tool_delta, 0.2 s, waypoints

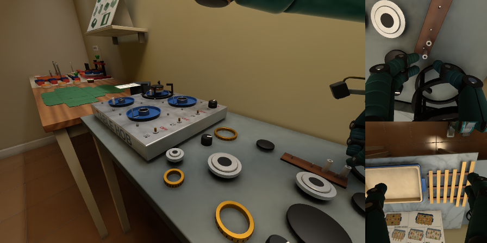R 399 -32 -308, 0 100 0, -71 0 71, 126, tips 0 -75 146, 12 74 147, -12 74 147. L 334 177 218, -1 100 0, 50 0 86, 21, tips 0 20 146, 12 -19 147, -12 -18 146. Base. Head 45 26. Camera 242, 0 44 90, 100 0 0

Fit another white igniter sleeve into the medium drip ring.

R500500500 L500500502500500500499t500500500i500500500m500500500 B500500500 E499500
